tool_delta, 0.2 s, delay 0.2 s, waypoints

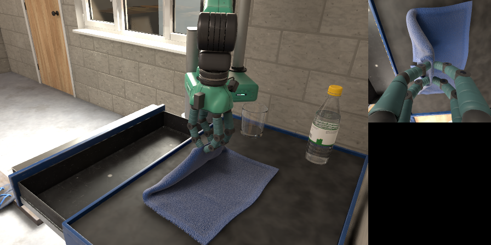R 64 343 573, -1 100 0, 74 1 -68, 1, tips 18 -3 147, 18 15 146, -18 11 147, -18 -6 147. Camera 572, 1 45 89, 100 -2 0

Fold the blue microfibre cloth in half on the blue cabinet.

R500549544499500495499t500531479i500457472m500458471r500541468
